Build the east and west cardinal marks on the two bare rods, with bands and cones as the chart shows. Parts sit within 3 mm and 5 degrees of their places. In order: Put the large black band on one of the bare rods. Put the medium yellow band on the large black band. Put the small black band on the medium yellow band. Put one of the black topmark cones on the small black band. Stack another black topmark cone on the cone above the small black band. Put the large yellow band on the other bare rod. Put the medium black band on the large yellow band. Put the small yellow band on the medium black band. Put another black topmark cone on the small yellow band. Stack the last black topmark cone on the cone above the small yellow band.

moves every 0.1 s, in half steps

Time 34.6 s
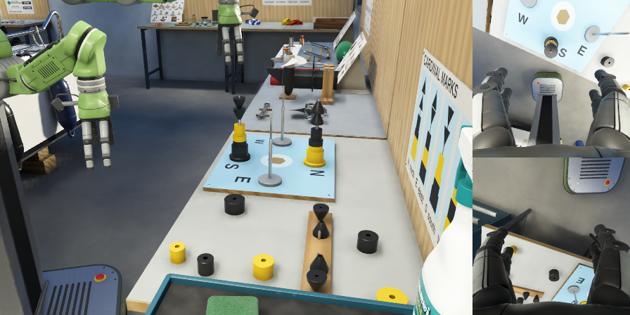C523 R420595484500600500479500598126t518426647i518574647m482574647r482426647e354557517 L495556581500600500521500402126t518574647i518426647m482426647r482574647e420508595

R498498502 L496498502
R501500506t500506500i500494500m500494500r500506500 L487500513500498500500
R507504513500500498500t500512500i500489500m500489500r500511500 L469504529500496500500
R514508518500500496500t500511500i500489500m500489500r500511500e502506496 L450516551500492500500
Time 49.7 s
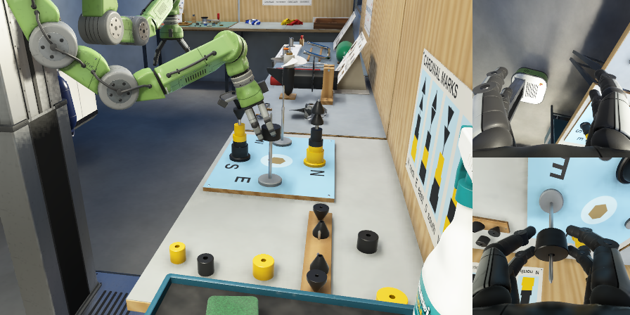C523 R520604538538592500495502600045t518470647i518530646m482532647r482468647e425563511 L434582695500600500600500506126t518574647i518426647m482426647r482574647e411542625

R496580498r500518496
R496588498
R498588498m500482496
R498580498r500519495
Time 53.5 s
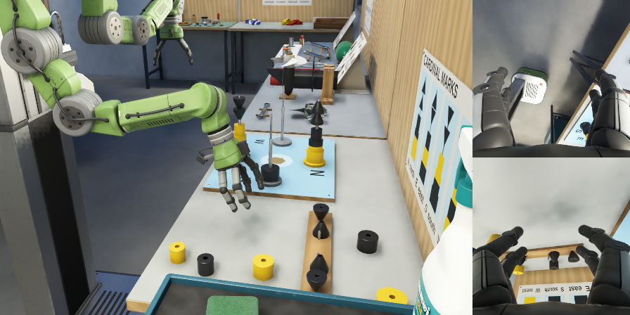C523 R506625480538591485538500592083t518450647i518549646m482549646r482451646e406573495 L434582695500600500600500506126t518574647i518426647m482426647r482574647e411542625

R501500396498524498500
R501500396498524498500
R501500398498522498500
R501500398498522500500
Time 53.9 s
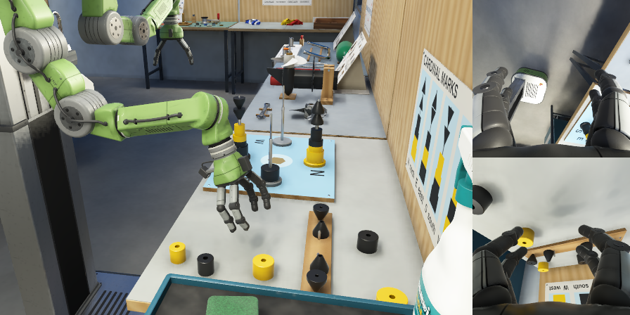C523 R507625460536591479552500586083t518450647i518549646m482549646r482451646e409572490 L434582695500600500600500506126t518574647i518426647m482426647r482574647e411542625

R502500402498522500500
R503498416498518498500
R501498438500514498500
R498498462500508500500
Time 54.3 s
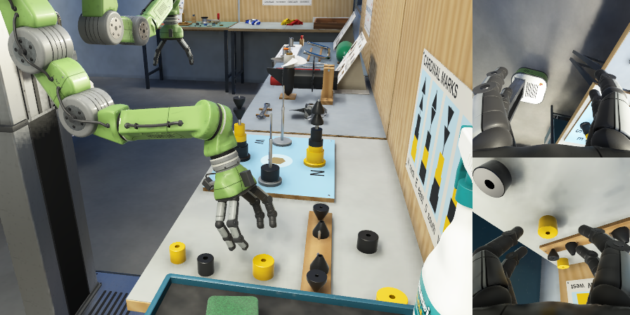C523 R508625441533591474563499577083t518450647i518549646m482549646r482451646e415570485 L434582695500600500600500506126t518574647i518426647m482426647r482574647e411542625

R498498484498504500500
hold
hold
hold
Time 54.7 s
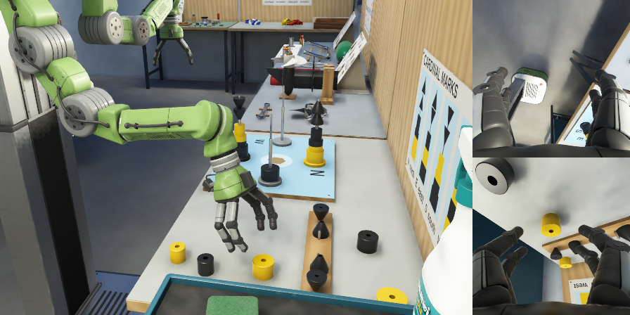C523 R508625440533590473564500577083t518450647i518549646m482549646r482451646e415570484 L434582695500600500600500506126t518574647i518426647m482426647r482574647e411542625

hold
R507518491t500504500i500497500m500497500r500503500
R514536485t500507500i500495500m500495500r500506500
R509552487t500506500i500495500m500495500
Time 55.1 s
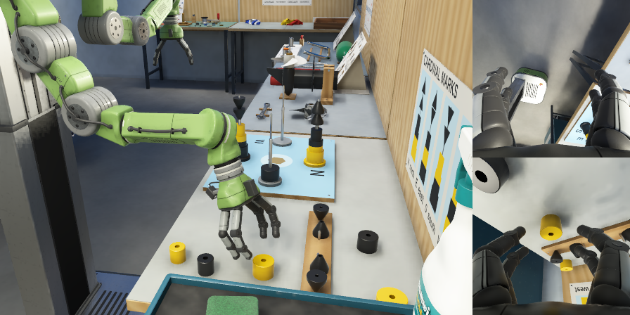C523 R510630439533591473564500577075t518455647i518546646m482546646r482454646e417569483 L434582695500600500600500506126t518574647i518426647m482426647r482574647e411542625

R503560494t500503500i500495500m500495500r500505500
R500552498500500500500i500495500m500495500r500504500
R498536500t500503500
R496518500t500507499i500490499m500490499r500510499
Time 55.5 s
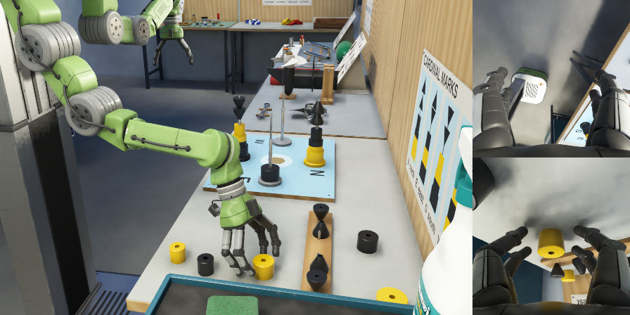C523 R510640438532591473564500577067t518458647i518541646m482541646r482459646e419569482 L434582695500600500600500506126t518574647i518426647m482426647r482574647e411542625

R496506500t500501500i500499500m500499500r500501500
Rt500500501
Rt500498501
Rt500503500i500497500m500497500r500503500
Rt500509499i500490500m500490500r500510500
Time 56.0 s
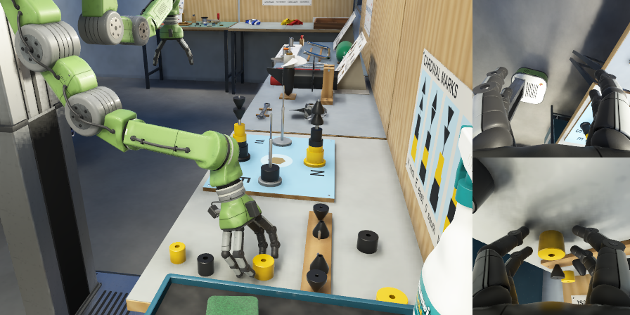C523 R510641438532591473564500577065t518459647i518540646m482540646r482460646e419569482 L434582695500600500600500506126t518574647i518426647m482426647r482574647e411542625

Rt500512499i500488500m500488500r500512500
Rt500505500i500497500m500497500r500503500
Rt500508499i500488498m500488498r500512498
Rt500501500i500498500m500498500r500502500
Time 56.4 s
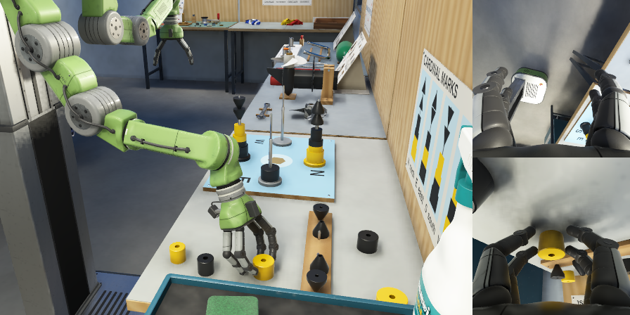C523 R510641438532591473564500577045t518469646i518531646m482531646r482469646e419569482 L434582695500600500600500506126t518574647i518426647m482426647r482574647e411542625

Rt500502500
Rt500510497i500487496m500484496r500516496
Rt500521493i500472489m500469489r500531489
Rt500522491i500468486m500465485r500535485
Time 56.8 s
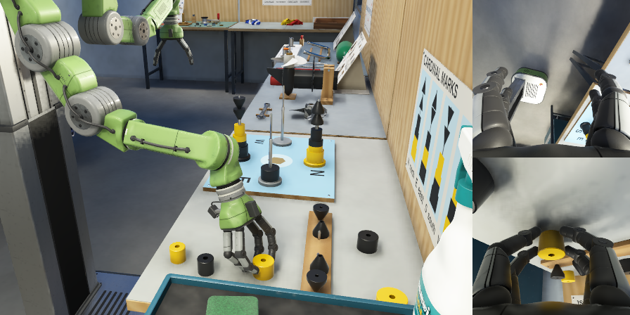C523 R510641438532591473564500577016t518482643i518514642m482527646r482473646e419569482 L434582695500600500600500506126t518574647i518426647m482426647r482574647e411542625

R498494500t500492503i500512504m500498500r500501500
R500474504500498500500r500501501
R499452510500494500500m500498501
R501442530500490500500r500504500
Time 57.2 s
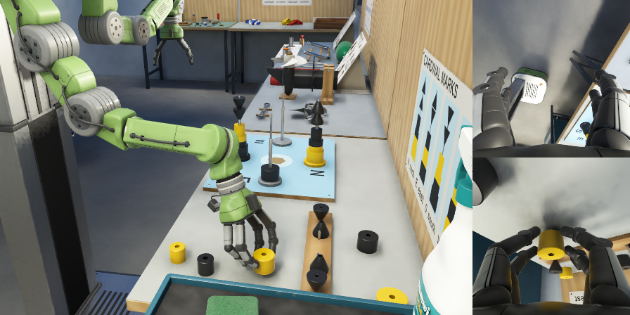C523 R511635439533591473562500578032t518476646i518523646m482529647r482471647e418569483 L434582695500600500600500506126t518574647i518426647m482426647r482574647e411542625

R501446544500488500500i500503501m500496500
R501466532500492500500r500505499
Rm500495499r500505499
Rm500494499
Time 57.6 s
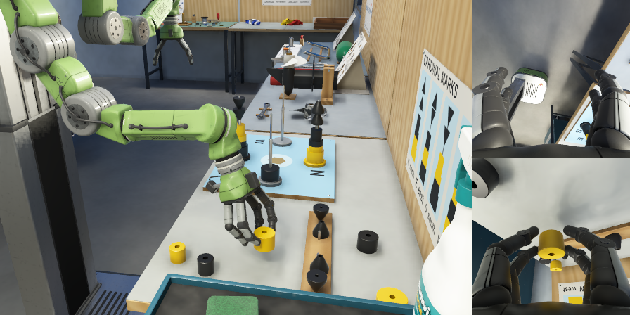C523 R511628446534591475558500581036t518475646i518526647m482529648r482472647e416570485 L434582695500600500600500506126t518574647i518426647m482426647r482574647e411542625

Rr500506499
Rm500493499
Rm500493498r500507499
hold
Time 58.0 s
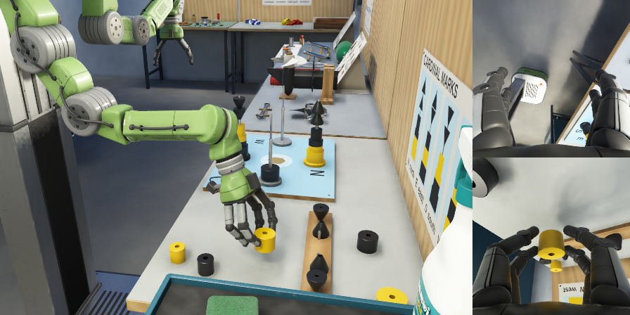C523 R511628446534591475558500581036t518475646i518526647m482528647r482472647e416570485 L434582695500600500600500506126t518574647i518426647m482426647r482574647e411542625

R499492508500498500500m500492498
R503476532500492500500r500508498
R504460559500486500500m500492498r500509498
R506450575500484500500
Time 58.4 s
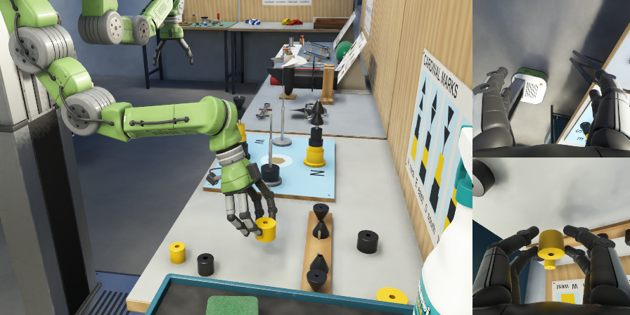C523 R512625451535591477555500584036t518475646i518526647m482528647r482472647e415570487 L434582695500600500600500506126t518574647i518426647m482426647r482574647e411542625

R505446585502482500500r500509498
R507442587502480500500m500491497r500510497
R507442587500480500500
R507442585500480500500r500510497
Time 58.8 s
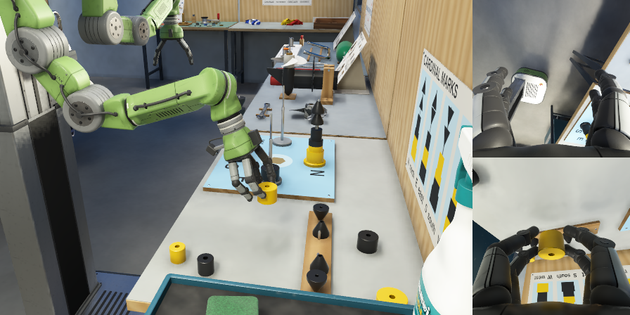C523 R513612471539590482541500591036t518475646i518526647m482528647r482472647e414570492 L434582695500600500600500506126t518574647i518426647m482426647r482574647e411542625

R507442587502480500500m500490497r500510497
R507440587502480500500r500511497
R507440585502480500500m500489497
R507442585500480500500
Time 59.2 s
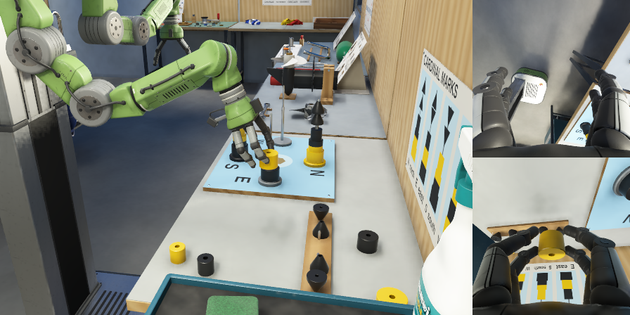C523 R515599490541590488527500596036t518475646i518526647m482528646r482473646e417567496 L434582695500600500600500506126t518574647i518426647m482426647r482574647e411542625

R507444587500480500500m500488498
R509442587502480500500
R509444587502480502500m500487498r500512498
R507448589502480502500m500487497r500512497
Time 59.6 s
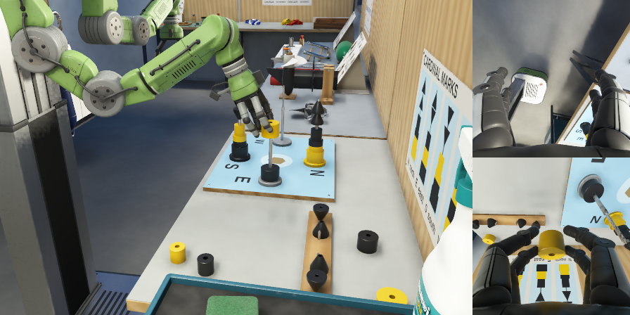C523 R517587510542591494513500599036t518475646i518526647m482528647r482472647e422563502 L434582695500600500600500506126t518574647i518426647m482426647r482574647e411542625

R506452591502478500500
R506462593500478500500m500487497r500513497
R507474589500478498500m500486497
R504492573502482498500
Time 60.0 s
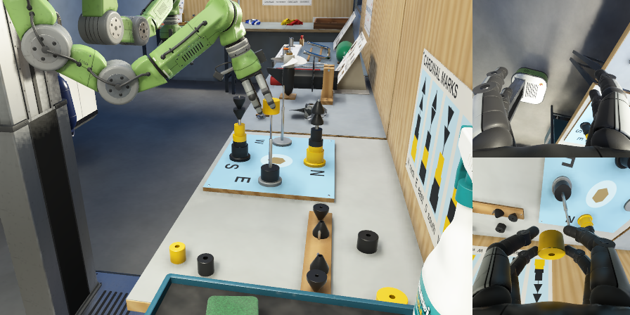C523 R519579530542591501497501600036t518475646i518526647m482528647r482472647e427558509 L434582695500600500600500506126t518574647i518426647m482426647r482574647e411542625

R503502551502486500500m500486496r500514497
R501502524
Rm500485496
Rr500515496
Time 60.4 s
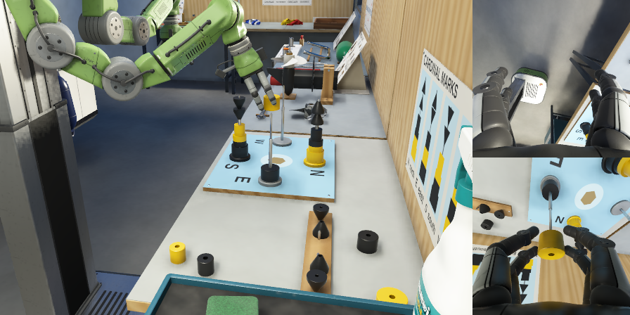C523 R520580538542591504491500600036t518475646i518526647m482527647r482472647e429557512 L434582695500600500600500506126t518574647i518426647m482426647r482574647e411542625

R496498496m500485496
hold
Rr500516496
hold
R498504500m500484495
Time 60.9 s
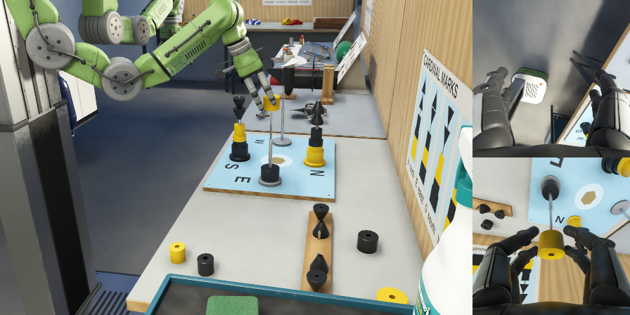C523 R520580538542591504491500600036t518475646i518526647m482527647r482472647e428557512 L434582695500600500600500506126t518574647i518426647m482426647r482574647e411542625

R498510500r500517495
R496516498
R496524498
R498536498
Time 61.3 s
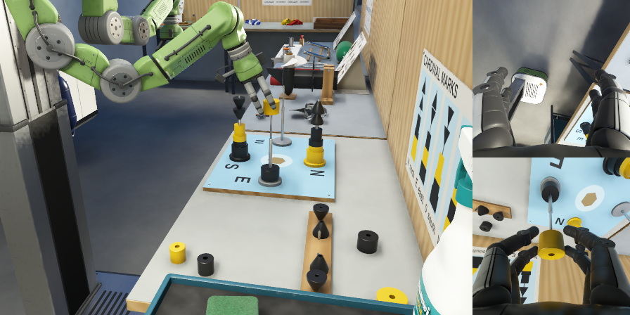C523 R520584538542591504491500600036t518475646i518526647m482527647r482472647e427559511 L434582695500600500600500506126t518574647i518426647m482426647r482574647e411542625

R498548500m500483495r500518495
R498556498
R496562498
R496564498
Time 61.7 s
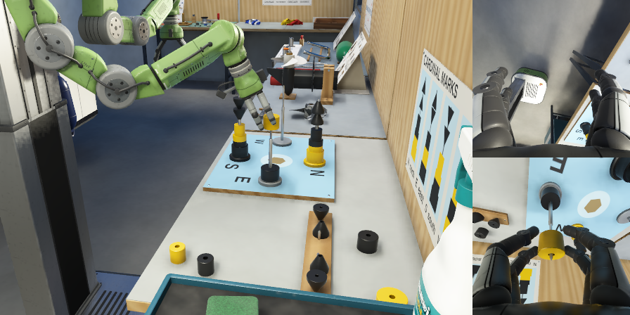C523 R520596538542591504491500600036t518475646i518526647m482527647r482472647e424562510 L434582695500600500600500506126t518574647i518426647m482426647r482574647e411542625

R496566498r500519495
R498574498m500482494r500519494
R498580498
R496580500
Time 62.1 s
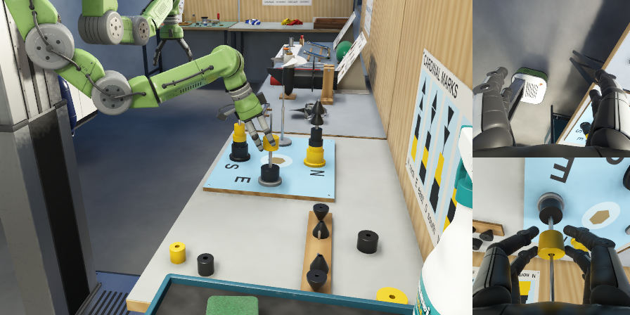C523 R520612538541591504491500600036t518475646i518526647m482527647r482473647e422566509 L434582695500600500600500506126t518574647i518426647m482426647r482574647e411542625

R496572500r500520494
R498554498m500481494
R498532498
R496514498
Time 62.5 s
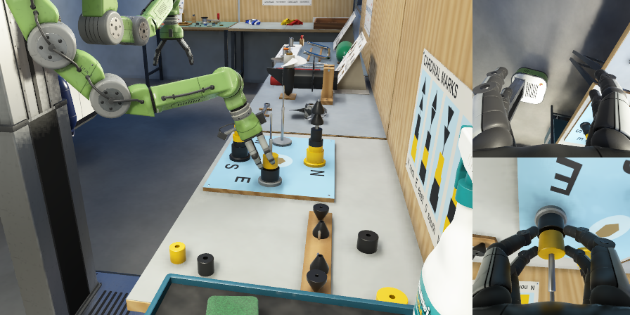C523 R520625538542591504491500600036t518475646i518526647m482527647r482473647e421567509 L434582695500600500600500506126t518574647i518426647m482426647r482574647e411542625

hold
hold
Rm500480494r500521494
Rt500498500i500501500m500482494r500519494
Rt500492500i500507500m500488495r500513495
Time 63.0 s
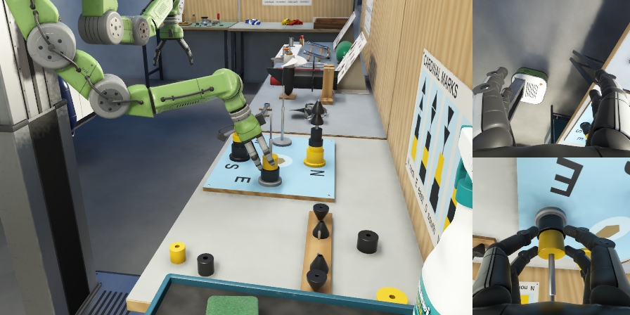C523 R520625538542591504491500600036t518474646i518526647m482527647r482473647e420567509 L434582695500600500600500506126t518574647i518426647m482426647r482574647e411542625

Rt500487501i500513500m500495497r500506497
Rt500484500i500517500m500502498r500498498
Rt500488500m500505499r500495499
Rm500508500r500492500
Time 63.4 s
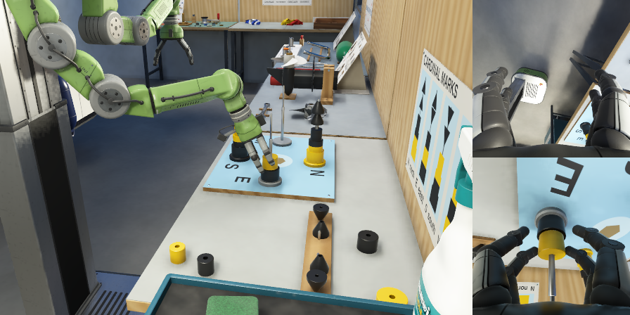C523 R520625537542591504491500600069t518458647i518542647m482530645r482470645e420567509 L434582695500600500600500506126t518574647i518426647m482426647r482574647e411542625

Rm500511501r500489501
Rm500511502r500488502
Rm500508501r500491501
Rm500505501
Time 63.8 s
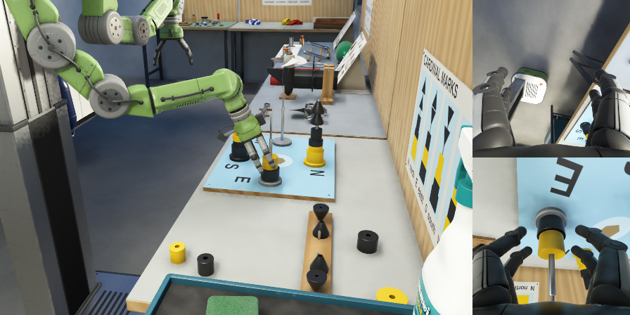C523 R519625538542591504491500600073t518455646i518545647m482542646r482458647e420567509 L434582695500600500600500506126t518574647i518426647m482426647r482574647e411542625

hold
R484490498
R464480496r500499500
R448476482500504500500
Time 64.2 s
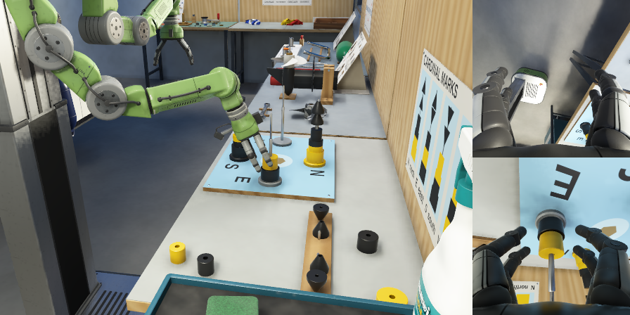C523 R516623537542591504491500600073t518455646i518545647m482544647r482456646e417569508 L435582695500600500600500506126t518574647i518426647m482426647r482574647e411542625

R440478463500512500500
R442486440500518500500
R448494418500520500500
R454502405500522500500
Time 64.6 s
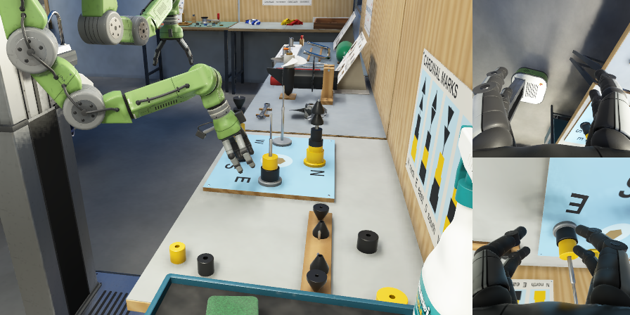C523 R506620528542591500500500600073t518455646i518545647m482544647r482456646e405573502 L434582695500600500600500506126t518574647i518426647m482426647r482574647e411542625

R460504401500524500500
R464506402498524500500
R464506400498524500500
R465504398500524502500
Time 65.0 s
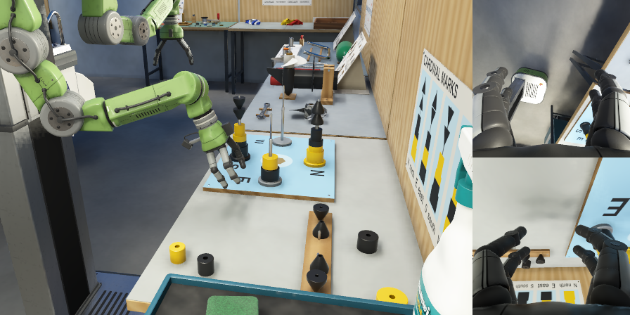C523 R497621504542590493519499598073t518455646i518545647m482544647r482456646e395575497 L434582695500600500600500506126t518574647i518426647m482426647r482574647e411542625

R466504400500524502500
R468506400498524500500
R469506398498524500500
R466508400498524500500
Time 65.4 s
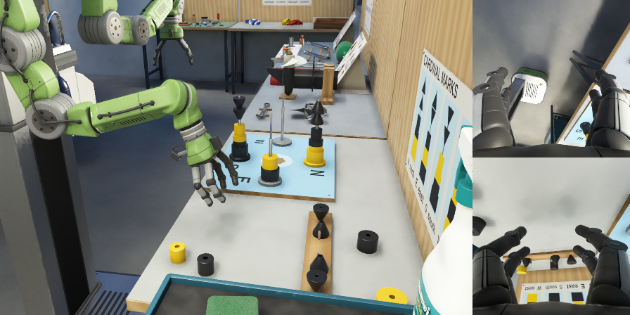C523 R491622485540591487533499594073t518455646i518545647m482544647r482456646e389576496 L434582695500600500600500506126t518574647i518426647m482426647r482574647e411542625

R466506400498524500500
R466506400498524500500
R466506400498524500500
R468506402498524500500
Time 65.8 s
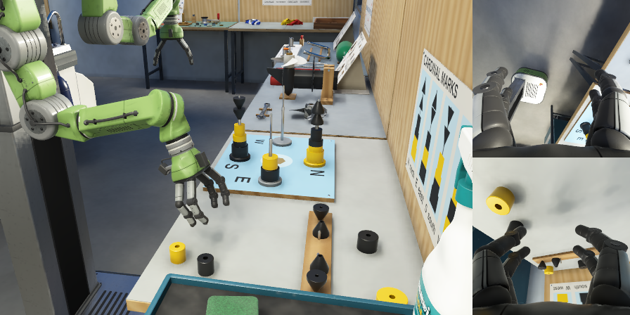C523 R484624464537591480549499587073t518455646i518545647m482544647r482456646e386576495 L434582695500600500600500506126t518574647i518426647m482426647r482574647e411542625

R470504406498524500500
R474504421498520502500
R480504442500514502500
R489502467500508500500
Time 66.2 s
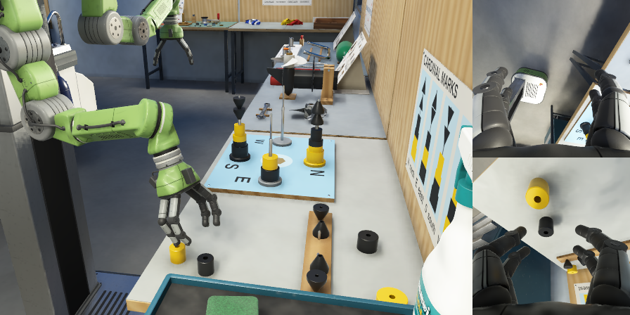C523 R478625444533591474563499578073t518455646i518545647m482544647r482456646e388576494 L434582695500600500600500506126t518574647i518426647m482426647r482574647e411542625

R496500485498504500500
hold
R498498500
Rt500501500i500499500m500499500r500501500
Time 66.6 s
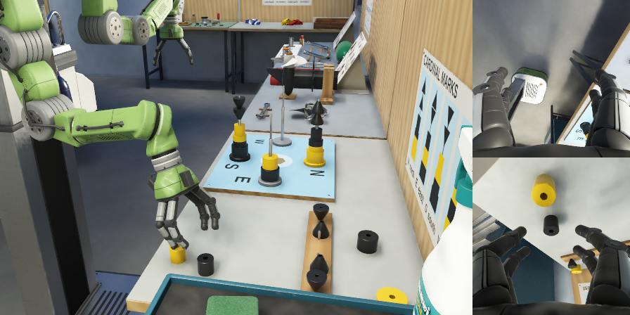C523 R477625442532591473564500577073t518455646i518545647m482544647r482456646e388576493 L434582695500600500600500506126t518574647i518426647m482426647r482574647e411542625

R505512494t500505500i500495500m500495500r500505500
R511530489
R511546489t500505500i500495500m500495500r500505500
R505558492t500505500i500495500m500495500r500505500
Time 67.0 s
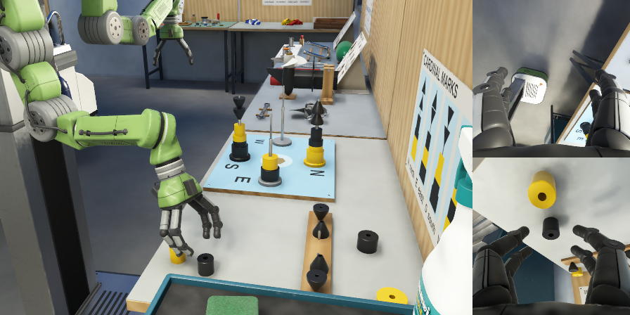C523 R479631441532591473564500577064t518460646i518540647m482540647r482460646e390576492 L434582695500600500600500506126t518574647i518426647m482426647r482574647e411542625

R500556496t500502500i500497500m500497500r500503500
R498542498t500510499i500485498m500485498r500515498
R496524500t500502500i500498500m500498500r500502500
hold
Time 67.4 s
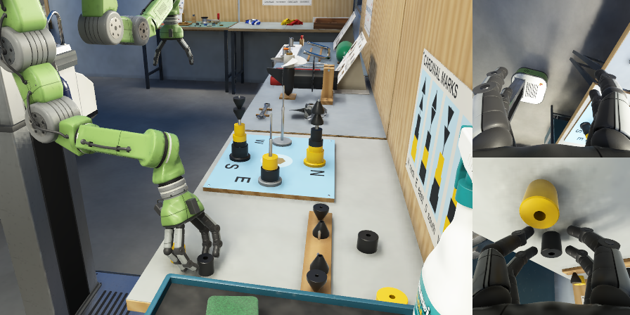C523 R479640441532591473564500577047t518468646i518530646m482530646r482470646e391577492 L434582695500600500600500506126t518574647i518426647m482426647r482574647e411542625

hold
hold
Rt500501500i500499500m500499500r500501500
Rt500507500i500493500m500492500r500507500
Rt500512500i500488500m500488500r500512500
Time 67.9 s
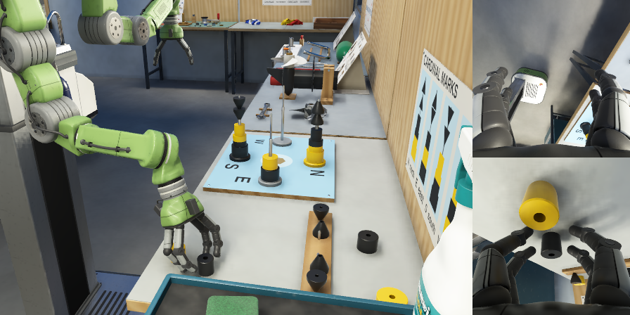C523 R479640441532591473564500577051t518467647i518533647m482533647r482467646e391577492 L434582695500600500600500506126t518574647i518426647m482426647r482574647e411542625

Rt500512500i500488500m500488500r500512500
Rt500505499i500492498m500492498r500507498
Rt500501500i500499500m500499500r500501500
Rt500503499i500496499m500495498r500504499
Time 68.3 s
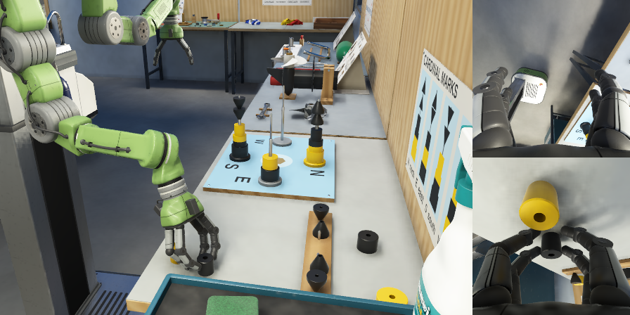C523 R479640441532591473564500577029t518477646i518522646m482524647r482476646e391577492 L434582695500600500600500506126t518574647i518426647m482426647r482574647e411542625

Rt500513496i500482494m500480493r500519494
Rt500522492i500469487m500468486r500532487
Rt500520491i500472486m500466484r500534484
R498498500t500489505i500514506m500499501r500502501
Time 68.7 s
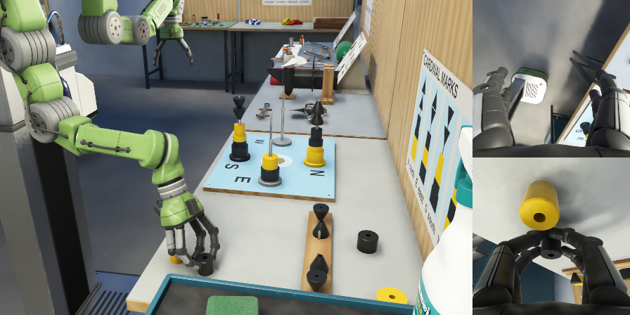C523 R479640441532591473564500577000t518492641i518503639m482522646r482478646e391577492 L434582695500600500600500506126t518574647i518426647m482426647r482574647e411542625

R500480502500498500500t500487505r500502501
R502454504500496500500
R508440515500492500500i500508502r500504500
R517438530500488500500m500496499r500505499
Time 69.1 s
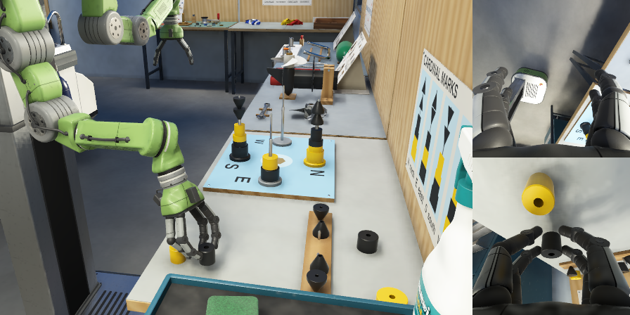C523 R480632442533591474561500579024t518480646i518520647m482524647r482476648e390576493 L434582695500600500600500506126t518574647i518426647m482426647r482574647e411542625

R515456528500490500500
Rm500495499r500505499
R500498500m500494499r500506498
hold
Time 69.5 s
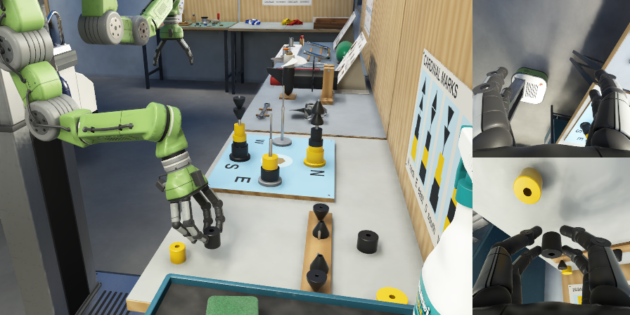C523 R483627446534591475558501582026t518479646i518521647m482524647r482477647e391576493 L434582695500600500600500506126t518574647i518426647m482426647r482574647e411542625

Rm500493498
Rr500506498
R503494506502498500500m500492498r500507498
R515476530502490500500m500492498
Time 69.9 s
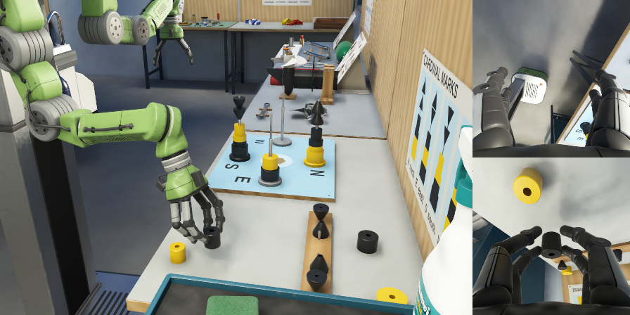C523 R483627446534591475558500582026t518479646i518521647m482523647r482477647e391576492 L434582695500600500600500506126t518574647i518426647m482426647r482574647e411542625

R527456553500484500500r500508498
R535448570500480500500m500491498
R538444580500478500500m500491497e520500502
R537442584500478498500m500490497r500509497e522498502
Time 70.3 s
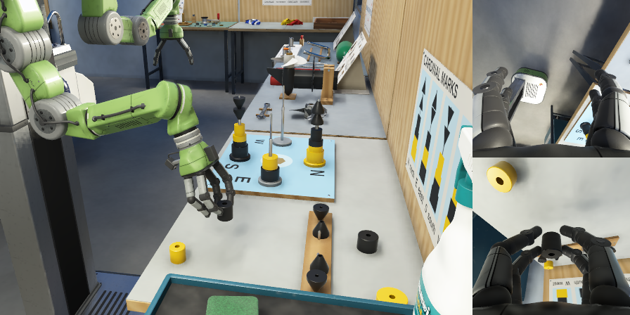C523 R490616461537591480546501589026t518479646i518521647m482523647r482477647e394575493 L434582695500600500600500506126t518574647i518426647m482426647r482574647e411543625

R535444586502478500500e524494505
R533444588502476500500m500490497r500510497e530490505
R531446588502478500500e533490508
R531444588502478500500m500489497e539488510
